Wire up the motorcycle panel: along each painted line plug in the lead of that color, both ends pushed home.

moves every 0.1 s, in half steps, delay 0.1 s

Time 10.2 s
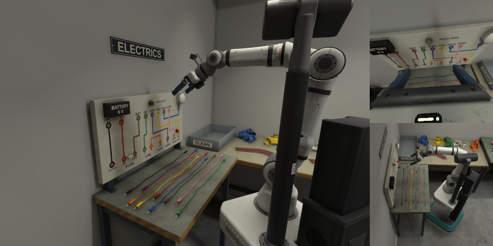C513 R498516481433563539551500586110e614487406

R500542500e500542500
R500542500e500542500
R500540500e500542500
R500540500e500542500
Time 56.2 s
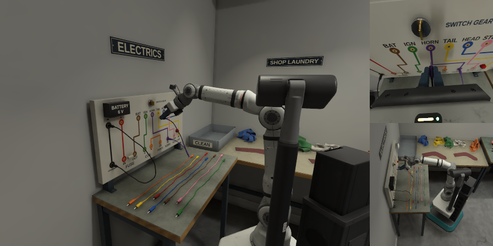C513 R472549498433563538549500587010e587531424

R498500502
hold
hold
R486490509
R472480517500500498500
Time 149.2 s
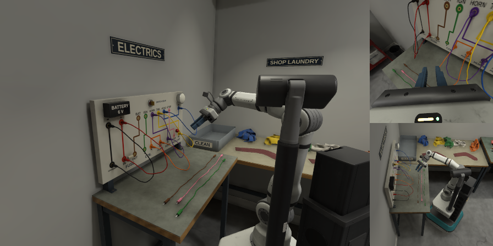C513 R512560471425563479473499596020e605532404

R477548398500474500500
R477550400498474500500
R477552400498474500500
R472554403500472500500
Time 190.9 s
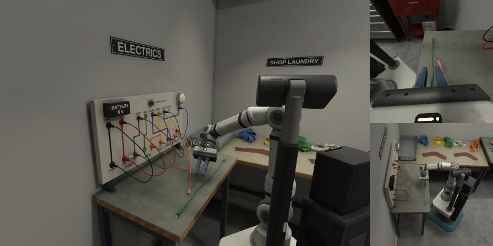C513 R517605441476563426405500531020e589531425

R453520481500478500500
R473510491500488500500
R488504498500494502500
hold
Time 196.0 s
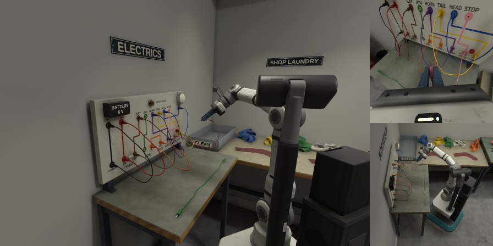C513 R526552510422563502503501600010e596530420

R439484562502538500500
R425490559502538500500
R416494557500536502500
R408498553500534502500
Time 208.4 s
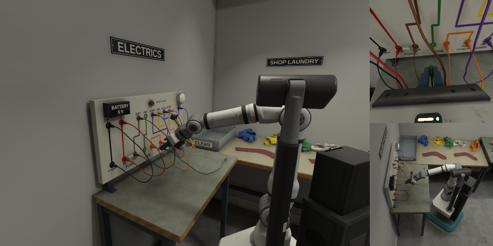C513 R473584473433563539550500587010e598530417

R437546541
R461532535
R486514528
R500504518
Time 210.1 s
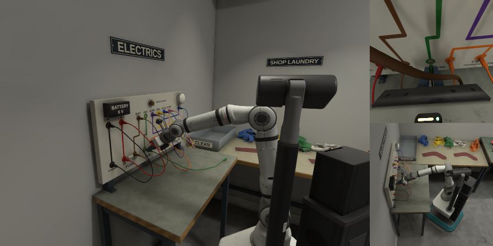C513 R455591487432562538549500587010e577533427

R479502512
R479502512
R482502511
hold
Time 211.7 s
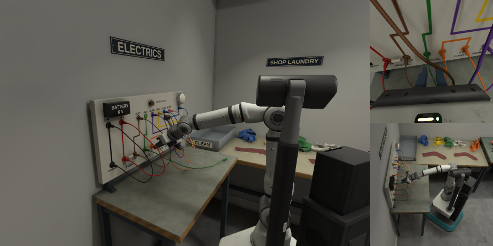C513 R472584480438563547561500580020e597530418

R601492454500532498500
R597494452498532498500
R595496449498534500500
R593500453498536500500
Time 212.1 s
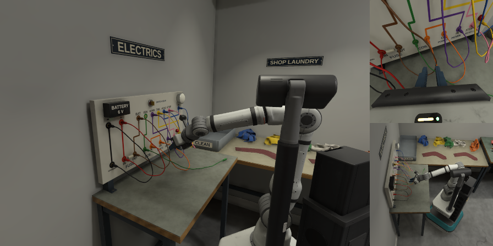C513 R493582470450563560577500564020e614532414

R587502462500538498500
R580508479500538498500
R572512496498538500500
R569516513498538500500
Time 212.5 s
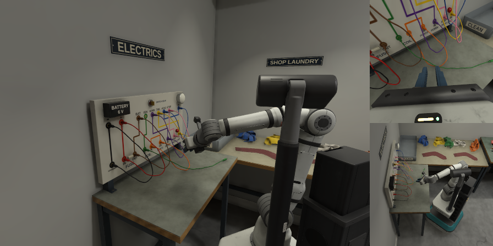C513 R511583463468562571591500541020e623534417

R565520531498538498500
R564524547498538498500
R565524555500538498500
R565526562500538498500
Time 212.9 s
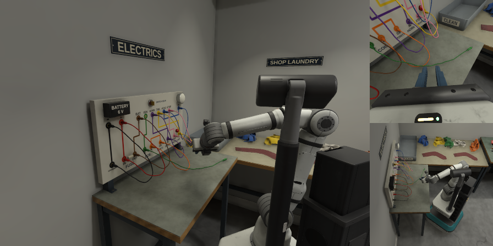C513 R525587471488563577599500515020e623534414

R564526568500538500500
R564526571500538500500
R564528571500538500500
R563528573500536500500
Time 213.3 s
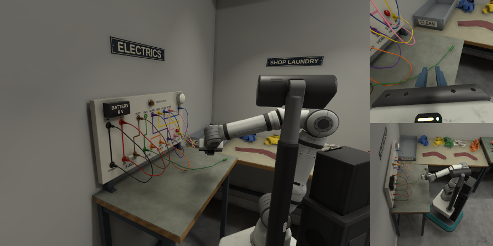C513 R539593485510563577599500487020e618533410

R563528575500536498500
R563526575500538498500
R557526572500536500500
R544520555500526500500
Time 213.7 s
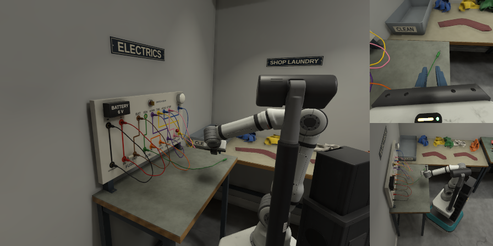C513 R553599500531563571592500460020e607531411

R528512536502516500500
R513504517502508500500
hold
R500500500
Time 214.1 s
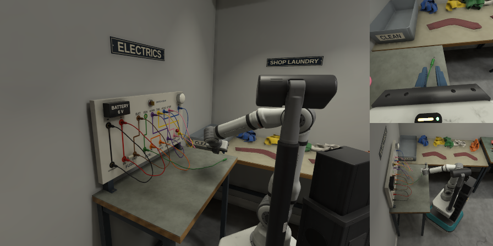C513 R558601507538563568587500451020e603531412

hold
R502502502500502500500
R509512516500508500500
R517526530500516500500
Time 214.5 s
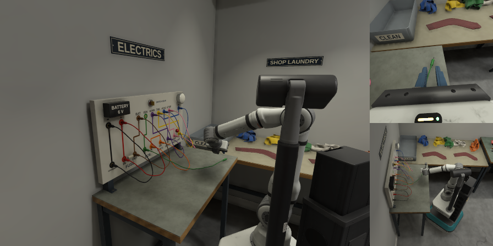C513 R559602508540563567586501449020e602530413

R525538541500524500500
R528544546500530500500
R530550547500530500500
R527550542500528500500
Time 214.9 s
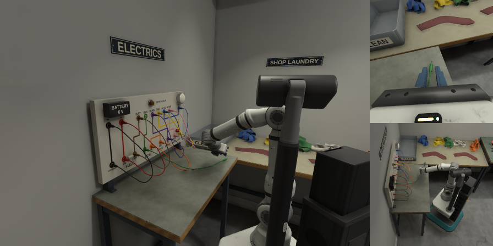C513 R564611518552563558574500433020e591531424

R519544526500520500500
R509536514500512500500
R503524505
R502514502
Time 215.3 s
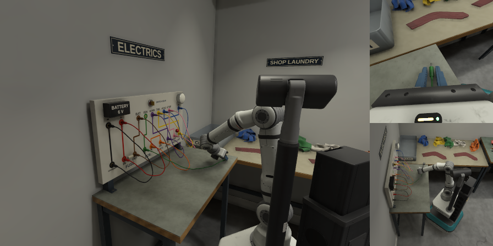C513 R567619521558563552566500425020e585532431

R500506500
hold
hold
R500504500498500500480
hold
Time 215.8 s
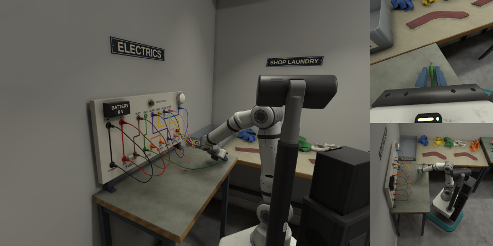C513 R567619521558563552567500425020e584532432

hold
hold
hold
hold
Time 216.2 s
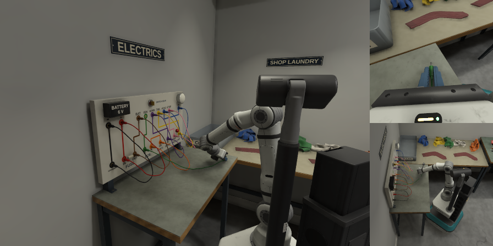C513 R567619521559563551566500425010e584532432

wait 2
R499484496500498502500
R496462489500494502500
R484434468500482500500
R468420453500470500500
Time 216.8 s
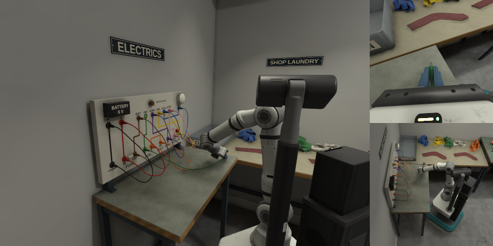C513 R566612519555563555571500429010e589531426

R458420443500464500500
R452430442500462500500
R448436443500462500500
R444436442500462500500
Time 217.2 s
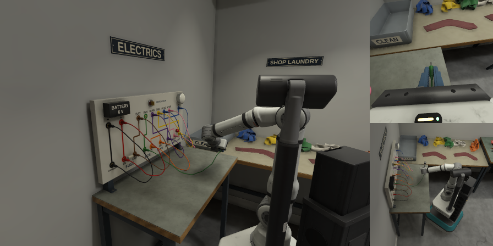C513 R556597506538563568587500451010e603531412

R442436444500462500500
R437436445500460500500
R437438445500460500500
R435438447500462500500
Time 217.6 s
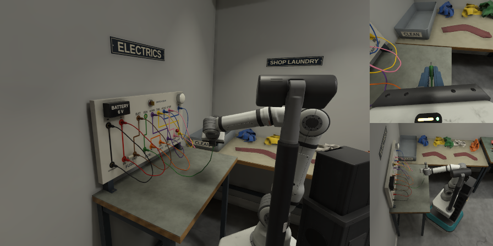C513 R543583494517563576598500478010e615532408

R433438448500462500500
R430440450500460500500
R430442452500460500500
R428442453500460500500
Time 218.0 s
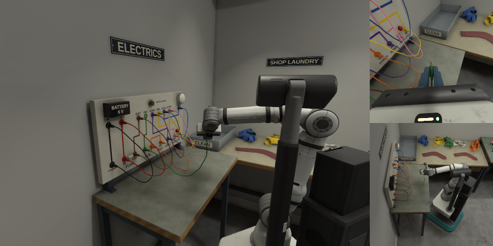C513 R528570484495563578600500506010e620533411

R427442455500462500500
R426446459500462500500
R425448465500460500500
R424452471500460502500
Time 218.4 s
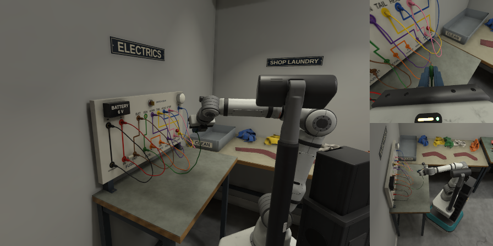C513 R513559475474563573594499534010e619533413

R425456479500460502500
R423462487500460500500
R423468499500462500500
R420474511500462500500
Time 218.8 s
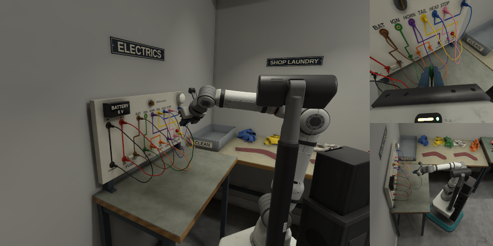C513 R496550472454563563581500559010e612532414

R416482522500462500500
R412490534502460502500
R408500545502462502500
R411504550502466500500
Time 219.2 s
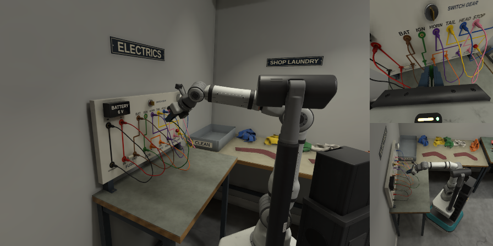C513 R480548478440563549563500577010e603530416

R424506544500474500500
R444506534500484500500
R466502520
R480502510
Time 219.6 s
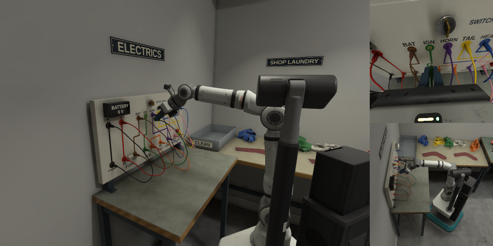C513 R465549487433563539550500587010e586531423

R493502505
R498500502
hold
hold
R486490508502498502500
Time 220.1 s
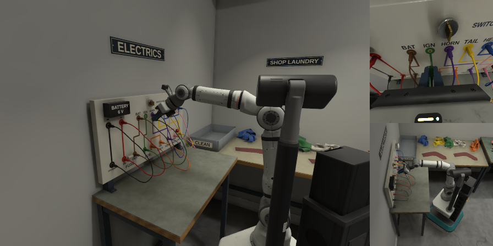C513 R464549487433563539550500587010e585531424

R472480517
R470486519
R475494515
R482498511
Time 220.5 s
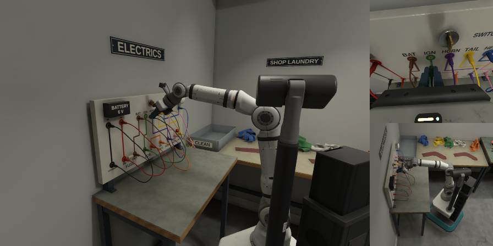C513 R460547490432562539549500587010e580532426

R482498511
R482500511
R479502514
R479504514
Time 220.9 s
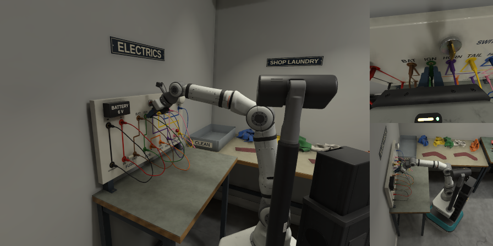C513 R456546492432562538549500587010e575533429

R475504515
hold
R482506511
hold
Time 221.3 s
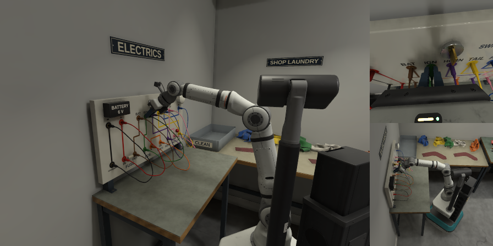C513 R454546493433564538549500587010e573534430

hold
R489506506501500504530
R495504503
R498504502
R509496498
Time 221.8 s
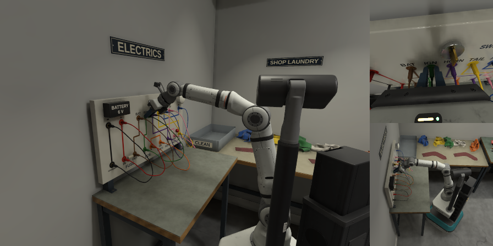C513 R454547493432563538549500587025e574533430

R516486493
R527472485
R546448472
R561436467500498500500
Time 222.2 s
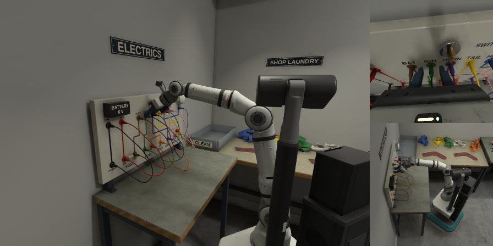C513 R458543491432562538549500587040e579532427

R579440469500496500500
R590458477500496498500
R599478485
R602492489498502498500
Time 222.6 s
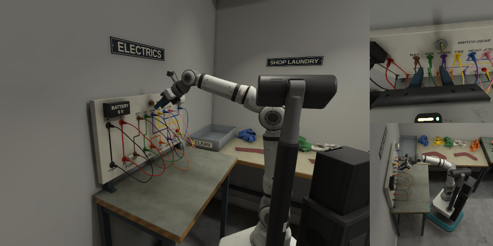C513 R475532485431562537547500588040e593530420

R605500494
R603502496500504500500
R580502497
R553502498500502498500
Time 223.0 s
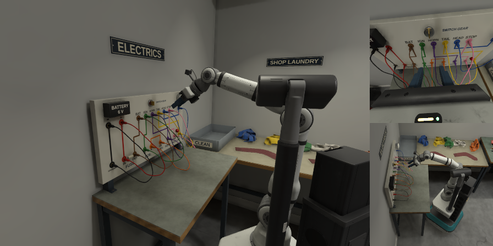C513 R497532483432562538549500587040e607531410

R524502501
hold
hold
hold
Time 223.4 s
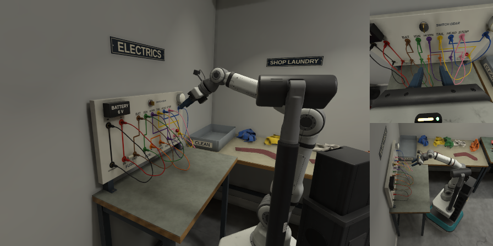C513 R502532483432563539549500587040e609531408

hold
hold
hold
hold
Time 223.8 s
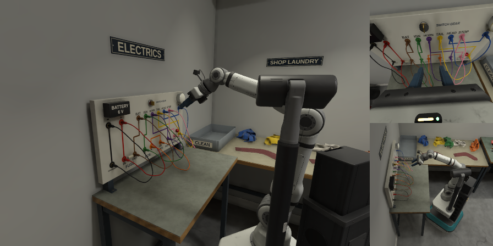C513 R501532483433563539549500587040e609531408

hold
hold
hold
hold
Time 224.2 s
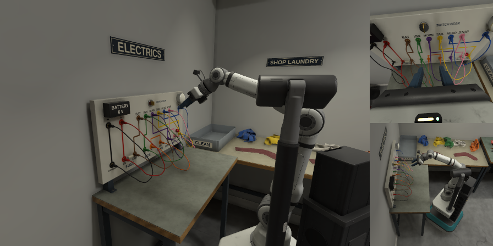C513 R501532483433563539549500587040e609531408

done
